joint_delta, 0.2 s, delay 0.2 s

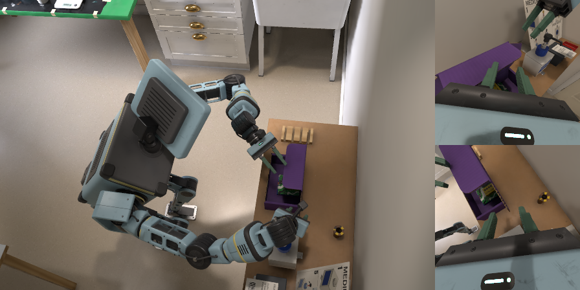R joints 126 18 -40 48 -98 99 -41, 708 -163 225, 21 58 -79, 94 -34 0, 48. L joints 114 30 -58 110 -131 60 25, 623 10 224, 71 -61 -36, -69 -69 -20, 39. Torso joints 265. Base. Camera 703 -642 1615, -20 45 -87, 97 19 -13

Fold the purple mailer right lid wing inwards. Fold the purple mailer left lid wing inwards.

R501500500500500500500500 L555494551483598580612500
